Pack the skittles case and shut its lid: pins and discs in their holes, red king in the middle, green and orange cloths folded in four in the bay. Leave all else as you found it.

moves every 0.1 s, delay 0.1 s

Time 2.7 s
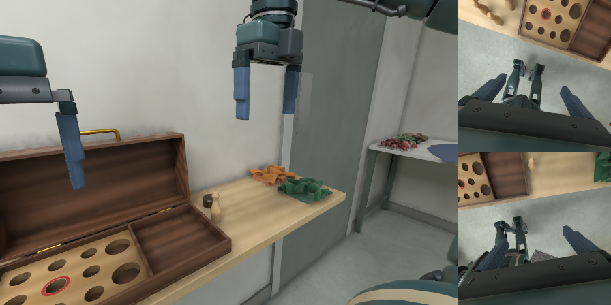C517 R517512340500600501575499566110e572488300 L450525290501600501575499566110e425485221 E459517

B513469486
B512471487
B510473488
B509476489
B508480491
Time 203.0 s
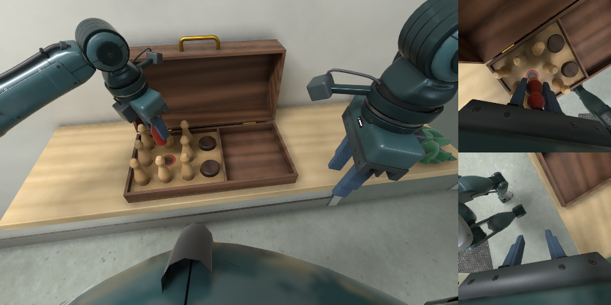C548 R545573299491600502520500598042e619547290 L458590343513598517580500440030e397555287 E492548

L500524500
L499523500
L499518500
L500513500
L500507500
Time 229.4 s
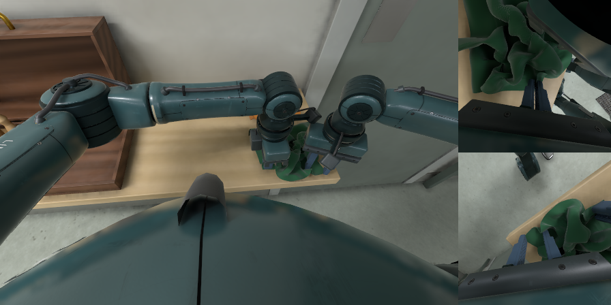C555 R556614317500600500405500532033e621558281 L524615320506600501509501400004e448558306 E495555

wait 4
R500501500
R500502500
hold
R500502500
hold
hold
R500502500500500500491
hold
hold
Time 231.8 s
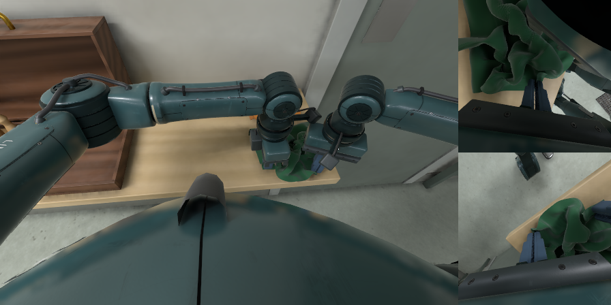C555 R555614317500600500405500532002e621558281 L524615320506600501509501400004e448558306 E495555

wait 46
R499498501 L499498500
R498494502 L497493500
R497487504 L495487500499500500495
R496482505 L494482500e494488503
R495480505 L494480501
R495481505 L493480501
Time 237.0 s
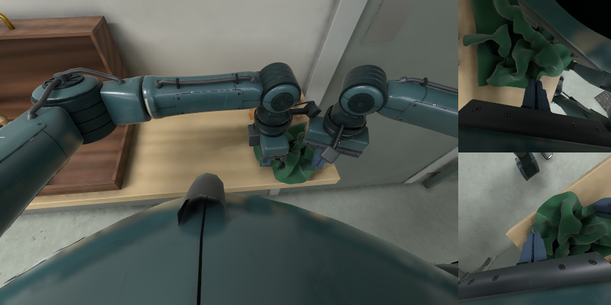C555 R554609318500600500405500532002e620556284 L522609320506600500509500400002e445554307 E495555

R495481505 L492481501
R494481505 L492481500
R493481504500501500500 L491480501
R492480505499502501500 L488480502500501500500
R488479505499504501500 L483478502
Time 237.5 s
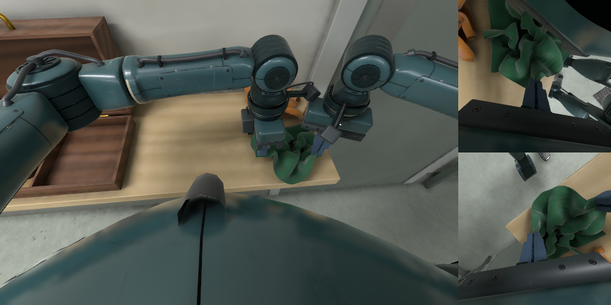C555 R551599321500600500406500533002e617555289 L517599320506600500509500400002e440549308 E495555

R485477505500505502500 L480477503500502499500
R484477505500506502500 L478477503500503499500
R484477505499507502500 L478478503500503499500
R484478505499507502500e490490514 L477478503501502499500
R484478505500506503500e491481513 L477478504500502499500
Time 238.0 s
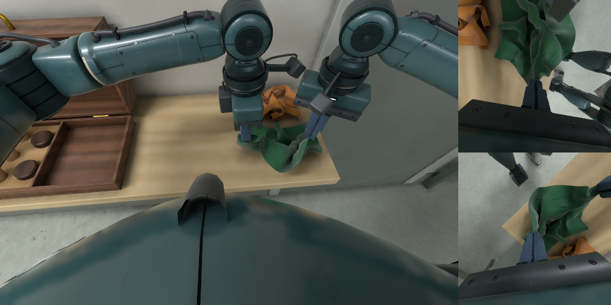C555 R543587323496600499410497543002e611552296 L507587322508600501504500400002e429544307 E495555

R483477505500506503500e490479513 L477477504500503499500
R483477505499506502500e489480513 L477477503500503499500
R483477505499506502500e489484512 L477477503500502499500
R484477504500506503500e487486511 L477477503500502499500
R484477504501505503500e490486509 L478477503502502499500
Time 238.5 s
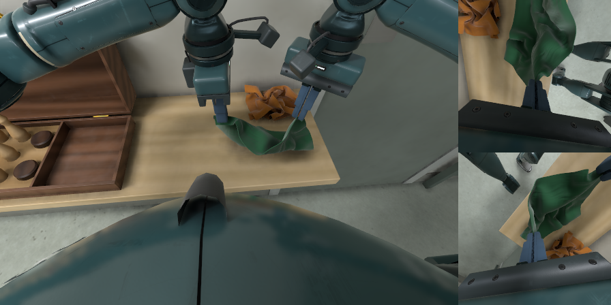C555 R534574326491600499415493552002e605542303 L494574323510599501500501400002e418539305 E495555

R484476504503503503500e492480508 L479476503503502499500
R484476504504501503500e492481506 L479475503504501498500
R485475504505500503500 L480476502505500498500e478487490
R486475504505500503500 L480476502506500498500e478479488
R485475504505500503500 L480475502506500498500e477478486
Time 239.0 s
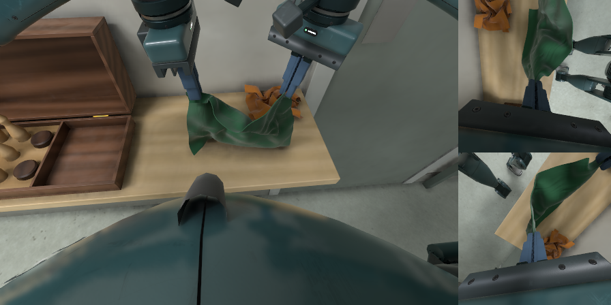C555 R526561328486599505418485555002e600533306 L483562325514599508498508400002e408531300 E495555

R485475504506500504500 L480474502506501498500e479482486
R485475504506500504500 L480475502505501498500e483490488
R486475504505500503500 L480475502505500498500e484492488
R486475503505499503500 L481475503506500498500
R488480503504500503500 L484480502505500498500
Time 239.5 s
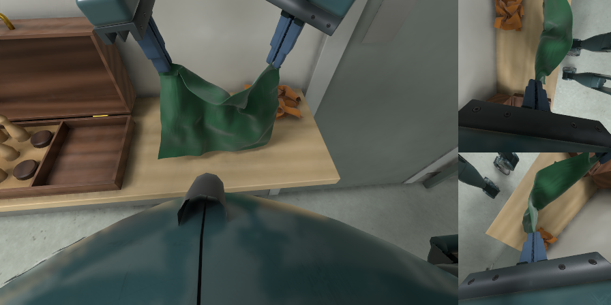C555 R518548330480597514419475553002e595527309 L472548326517597518498519402002e398525293 E495555

R491486502503500502500 L489485501503500499500
R495493501 L494493501
R499497501 L498498501501500500500
hold
hold
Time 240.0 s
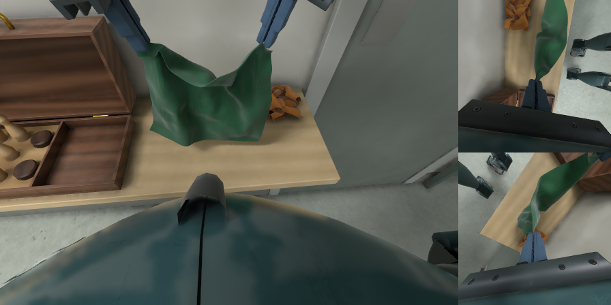C555 R515542330477596518419471551002e593525310 L468543326519596522498523403002e396524291 E495555

hold
hold
hold
hold
hold
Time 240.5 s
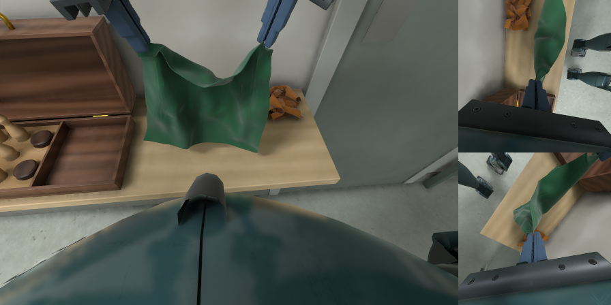C555 R515543330477596518419471551002e593525310 L468543326519596522498523403002e396524291 E495555

hold
hold
hold
hold
hold
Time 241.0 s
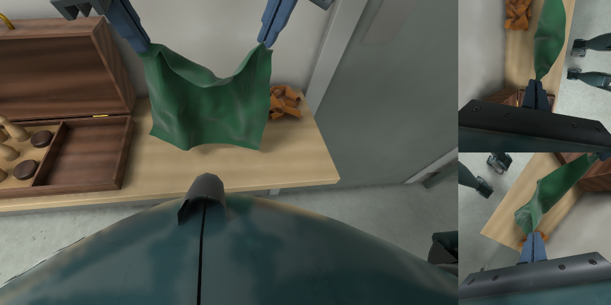C555 R515543330477596518419471551002e593525310 L468543326519596522498523403002e396524291 E495555

hold
hold
hold
hold
hold
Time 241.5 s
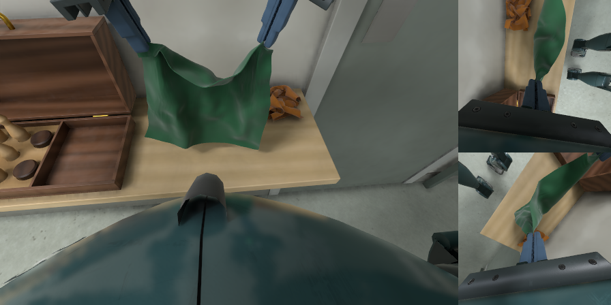C555 R515543330477596518419471551002e593525310 L468543326519596522498523403002e396524291 E495555

hold
hold
hold
hold
hold
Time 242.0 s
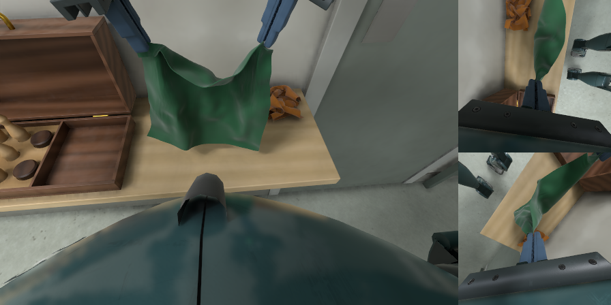C555 R515543330477596518419471551002e593525310 L468543326519596522498523403002e396524291 E495555

hold
hold
hold
hold
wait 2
R500500497 L499500497
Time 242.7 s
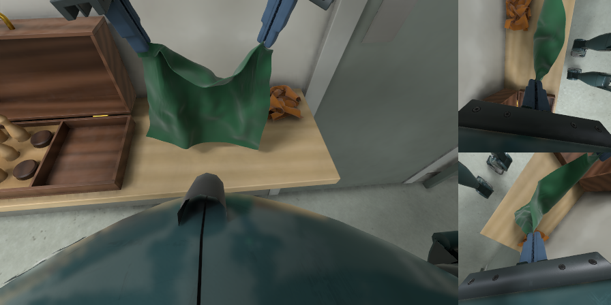C555 R515543330477596518419471551002e593525310 L468543326519596522498523403002e396524291 E495555

R500501494501500500500 L497501494
R501502491 L495503491
R501502489 L494504489
R501502488 L494505488501500500500
R501503488501500500500 L494504487
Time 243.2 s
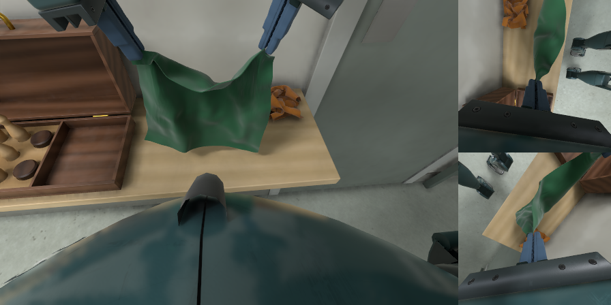C555 R515543326477596519419471551002e594525309 L466544321519595523498524403002e392525288 E495555

R501503488 L494504487
R501503488 L494504487
R501502488 L494505487
R501502488500500500500 L494504487501500500500
R501502488501500500500 L494504488
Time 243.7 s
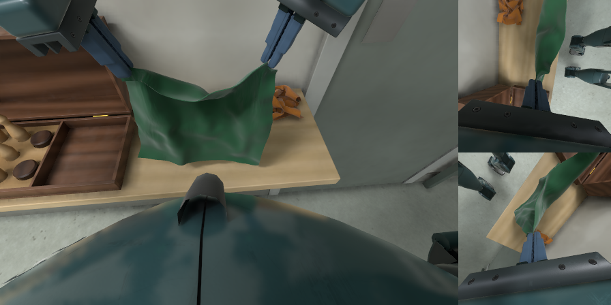C555 R516545319477595520419470551002e595525308 L463547314519595524498525403002e388527284 E495555

R501503488 L494504488
R501503488 L494505487
R501502488 L494504487501500500500
R501501490501500500500 L495503490
R500501493 L496502493
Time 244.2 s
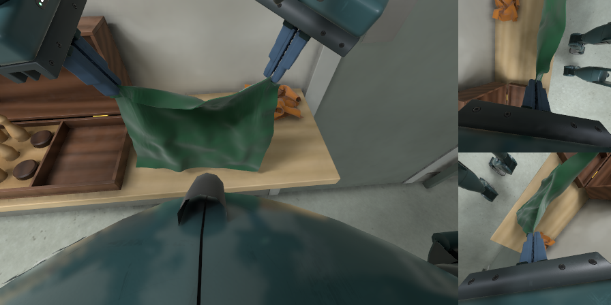C555 R517546313477595521419469550002e596525308 L460549308519595526499526404002e384528280 E495555

R500501497
hold
L500500500
hold
hold
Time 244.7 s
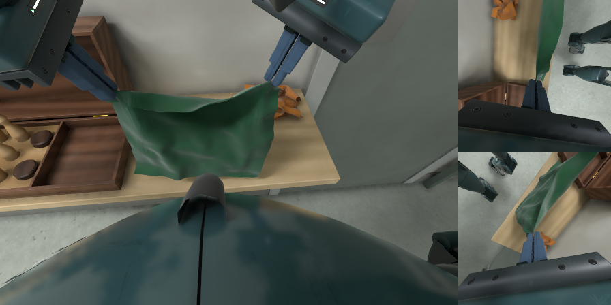C555 R516546313477595522419469550002e596525308 L460549307519595525499526403002e383528279 E495555

hold
hold
hold
hold
hold
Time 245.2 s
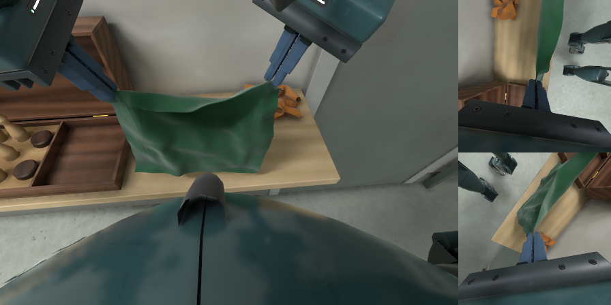C555 R516546313477595522419469550002e596525308 L460549307519595525499526403002e383528279 E495555

hold
hold
hold
hold
hold
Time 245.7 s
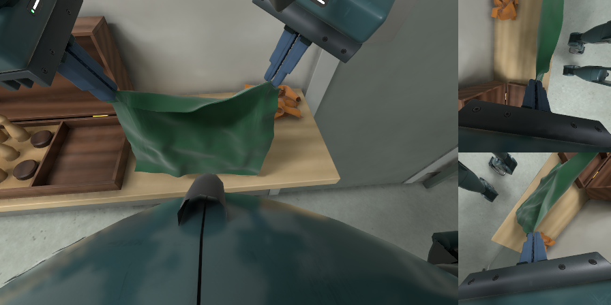C555 R516546313477595522419469550002e596525308 L460549307519595525499526403002e383528279 E495555

hold
hold
hold
hold
hold
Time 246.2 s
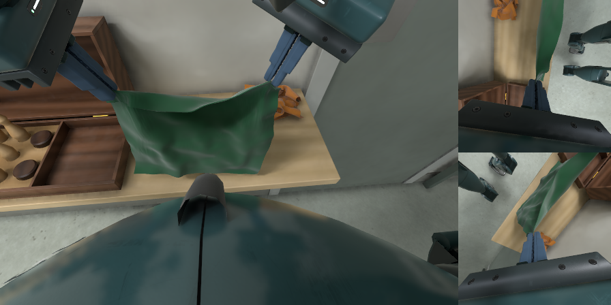C555 R516546313477595522419469550002e596525308 L460549307519595525499526403002e383528279 E495555

hold
hold
hold
hold
hold
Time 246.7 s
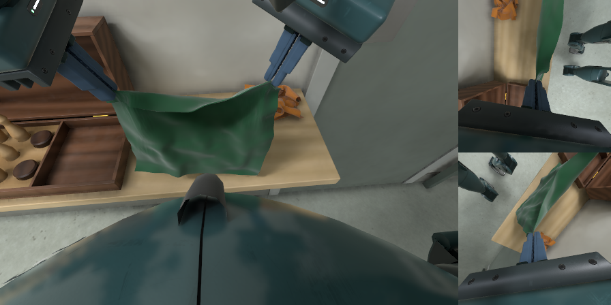C555 R516546313477595522419469550002e596525308 L460549307519595525499526403002e383528279 E495555

hold
hold
hold
hold
hold
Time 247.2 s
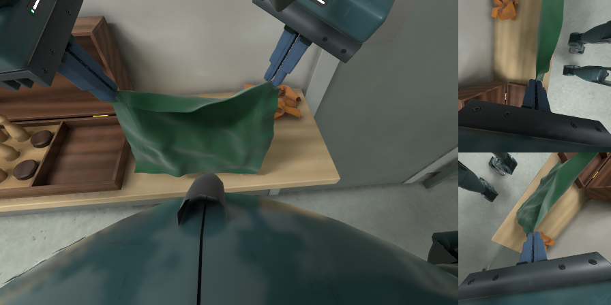C555 R516546313477595522419469550002e596525308 L460549307519595525499526403002e383528279 E495555

hold
hold
R500502500 L500503500
R500504501 L500506501
R501506502 L499510501
R501507502 L499512501
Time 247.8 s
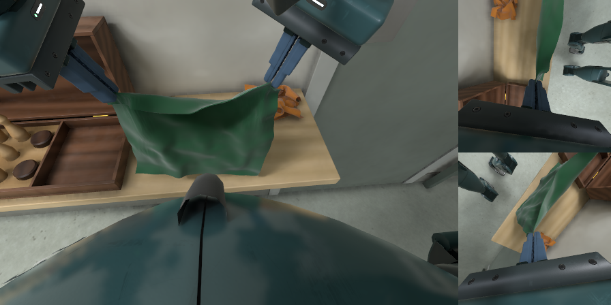C555 R517547313477595522419469550002e597526308 L460551307519595525499526403002e383529279 E495555

R501507502 L499514501
R501507502 L499513502
R501508503 L499513503
R500509505 L500513504
R500510508 L499513508
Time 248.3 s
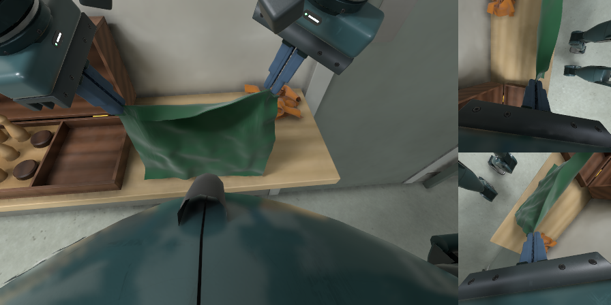C555 R517551314477595522419469550002e598529307 L459558309519595525499526403002e382533278 E495555

R499511512499500500500 L499512512499500501500
R499511514499500499500 L499511513
R499512514499500499500e498504501 L499511514
R499512513499500499500e498504501 L499511513500500501500
R499511513e498505501 L499511514499500501500
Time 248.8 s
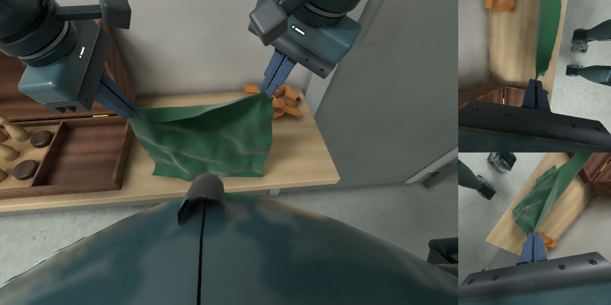C555 R517557320479596520419471551002e598532308 L458563314518595524498525403002e382536279 E495555

R499511514500500499500e499505501 L499511514499500501500
R498512513499500499500 L498512514499500501500e503503503
R498511513 L498511513
R499511513499501499500 L499510514500500501500
R499512514 L500512513499499501500
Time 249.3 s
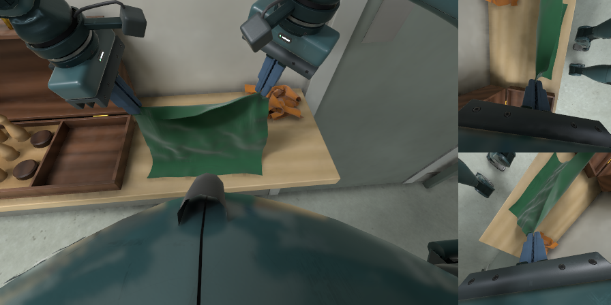C555 R516563328480596519418473551002e597535309 L458570322516596522498523403002e384539281 E495555

R499512514500500499500 L499512514
R499512513500500499500 L498511514499500501500
R499511513499500499500 L499511513
R499511514499500499500 L500511513499500501500
R499511514 L499512514
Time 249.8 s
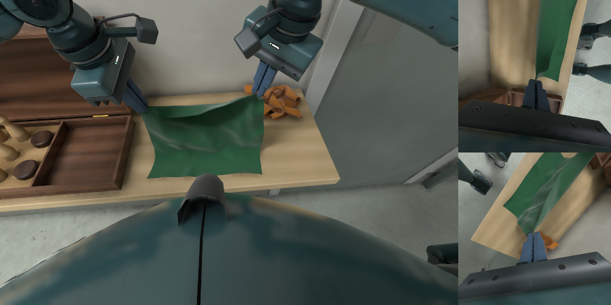C555 R515570335482597517418476552002e595538310 L457576329514597520498521402002e386541284 E495555

R498511514500501499500 L498511514499500501500
R498511513499500499500 L499511513
R499512513499500499500 L499511513499500501500
R499512513 L499511514
R499512514499500499500 L499511514499499501500
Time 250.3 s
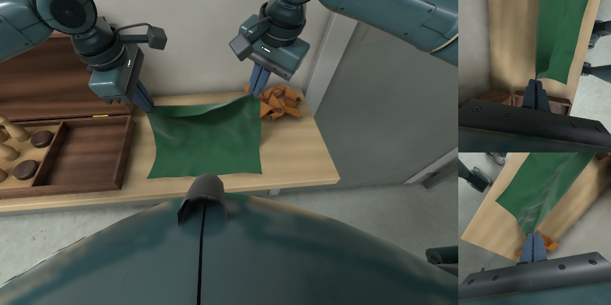C555 R515576342484597516418478553002e592540311 L456582336513597518498519402002e389544286 E495555

R499511514 L499511514
R499511514500501499500 L499511513499500501500
R498511513500501499500 L499512513
R499511513499500499500 L499512513499500501500
R499512514499500499500 L498511514
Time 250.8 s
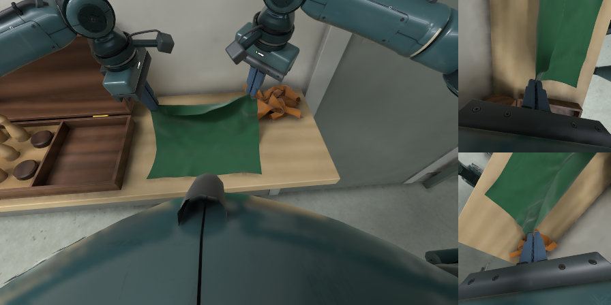C555 R514582349486598514418480554002e588543313 L456588343511598517498517401002e393546289 E495555

R499512514499500499500 L499511514
R499511513 L499511513499500501500
R499508510500500499500 L499509511
R499506507 L499506508
R499504504 L499503504
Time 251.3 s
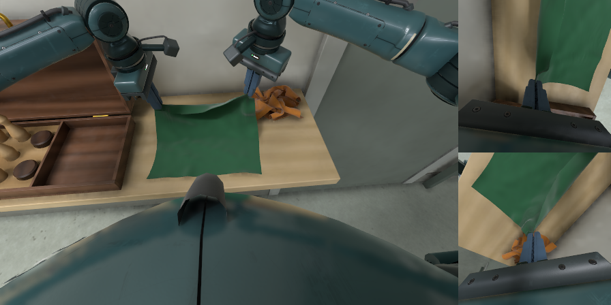C555 R513587356488598513417483554002e585545314 L455594350510598515498515401002e396548291 E495555

hold
hold
hold
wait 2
R500500496499501499500 L500500496499499501500
R500500492497501498500 L499500492497499502500
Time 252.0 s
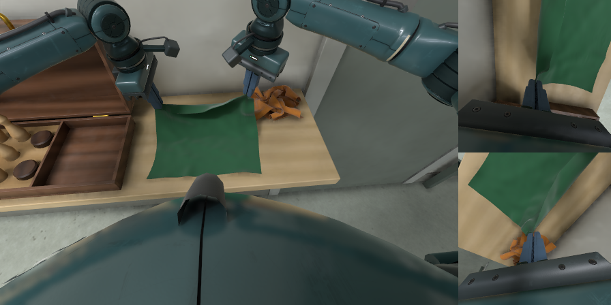C555 R513588356488598513418483554002e585545314 L455594351510598515498515401002e396548291 E495555

R500501487496500497500 L498499488496500503500
R500502484496500496500 L497499485495500503500
R499502481496500495500 L496499483495500503500e498496499
R499502481495500496500 L497500483495500503500e498496499
R500504482495500496500 L497501483494500503500e498496499
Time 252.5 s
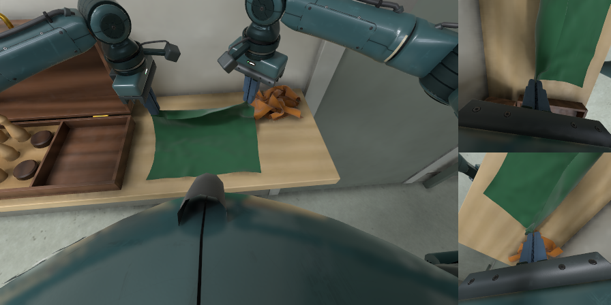C555 R513589349495600506417492555002e583545314 L454594343505600507498508400002e395547291 E495555

R501505482495500496500 L498502484494500503500
R500506483496500497500 L498503485496500503500
R500507484498500498500 L499504486498500502500
R501508485 L499505487
R501509486 L500507487499500500500
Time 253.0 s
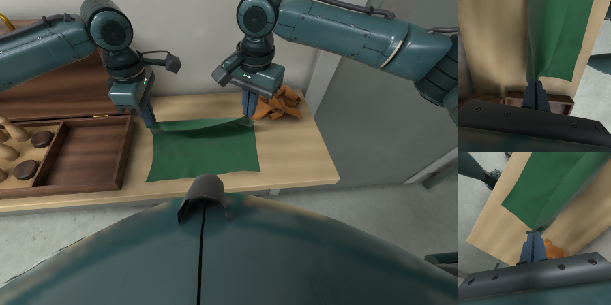C555 R513592340500600500417500555002e583546314 L453595335500600501498501400002e394547290 E495555

R501510487 L501508488
R501511486 L501509488
R502511486 L501509489
R502511486e504502498 L501509489
R502511487 L501509489
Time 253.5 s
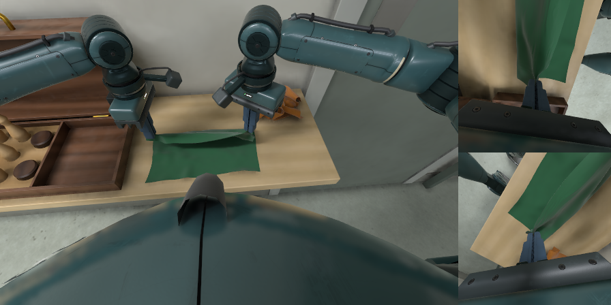C555 R514597332500600500417500555002e586549313 L453600329500600500498500400002e392549287 E495555

R501511487 L500510488
R501512486 L500510488
R501512486 L501509489
R502511487 L501509489
R502511488 L501510490
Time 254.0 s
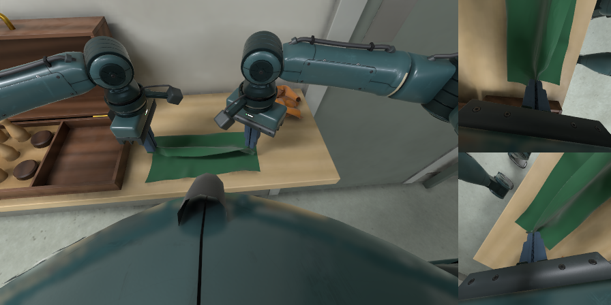C555 R514603325500600500417500555002e588552311 L454605323500600500498500400002e390552285 E495555

R501511489 L501510490
R501511490 L501510492
R501510492 L500510493
R500510493 L500509494
R500510495 L500509495
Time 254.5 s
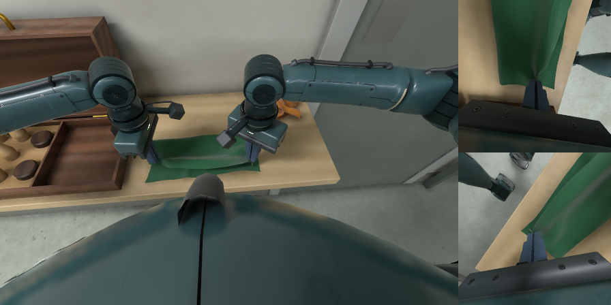C555 R515609320500600500417500556002e589555310 L454610319500600500498500400002e389554283 E495555

R501509496 L501509495
R501508496 L501508496
R500506497 L500506497
hold
hold
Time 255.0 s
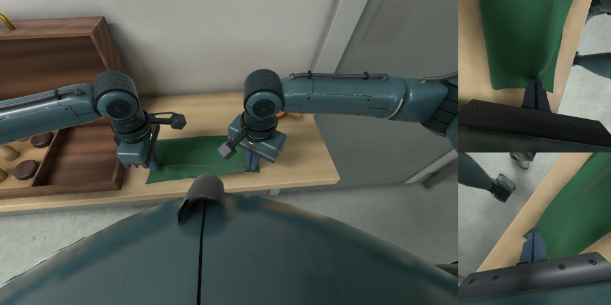C555 R515613318500600500417500556002e589557310 L454614317500600500498500400002e388556282 E495555

hold
L500498498
L500497496
L500498494
L499500493
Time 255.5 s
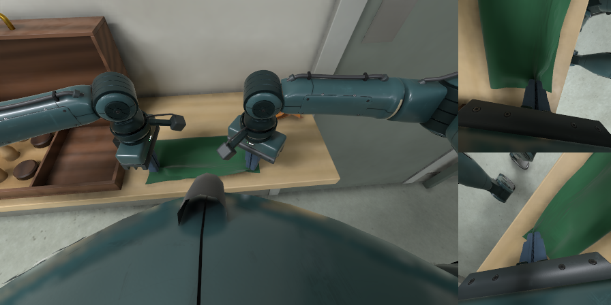C555 R515613318500600500417500555002e589557310 L454613315500600500498500400002e388556282 E495555

L499502495
R501500500500500500524 L500502498500500500523
R502500499 L501501497
R504499497 L501500494
R504499497 L500500494
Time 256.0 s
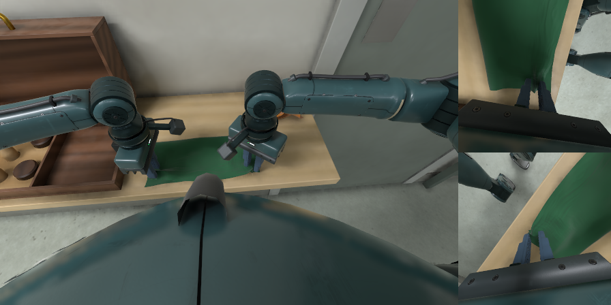C555 R516613318500600500417500555025e590557309 L454613313500600500498500400025e387556281 E495555

R503498498 L500498496
R501493500 L500493498
R500487500 L500487499
R500479500 L500479500
R501473501 L499473501e498484503
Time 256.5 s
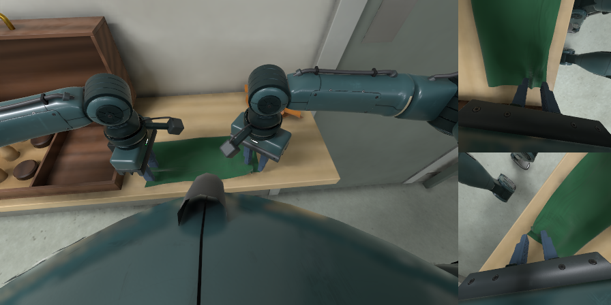C555 R517608317500600500417500555026e591555309 L455608311500600500498500400025e387554281 E495555

R501468508 L495468505
R502468513 L492468508
R502479510 L493479507
R501493504
hold
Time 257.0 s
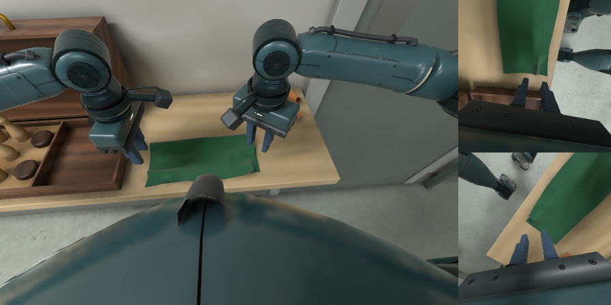C555 R517595321500600500417500555026e591549311 L452596314500600500498500400025e385548281 E495555

hold
hold
hold
R502499500499503501508 L503500501500496500525
R504498500498506502500 L505501502500492500500
R507496501497510504500 L509502503500487500500
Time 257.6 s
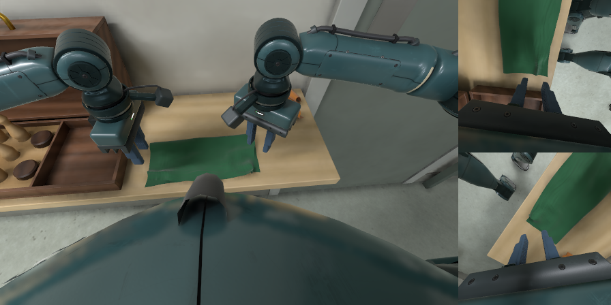C555 R518595321498600499419499559034e592549310 L453596314500600500503500400038e386548282 E495555

R508495501497512505500 L511502503500484500500
R508494500497513506500 L512502504500483500500
R508495500497513506500 L511503504500482500500
R509495501496513506500 L511503504500482500500
R509495501496514506500 L512502504500482500500
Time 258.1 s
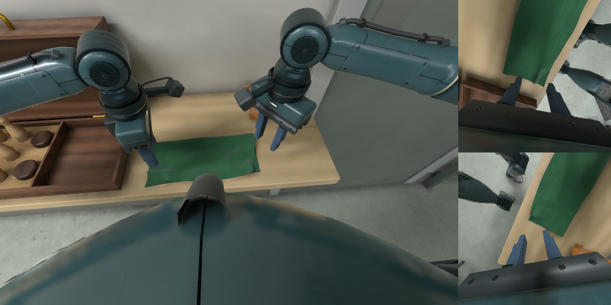C555 R523592321487599495435496576034e601550305 L459598316500600500534500406050e391550287 E495555

R509494501496514506500 L512502504500483500500
R508494501497513506500 L511502504500483500500
R508494501497513505500e516496488 L511503504501482500500
R509495501497513505500 L512503504501482500500
R509494501496513506500 L512503503500483500500
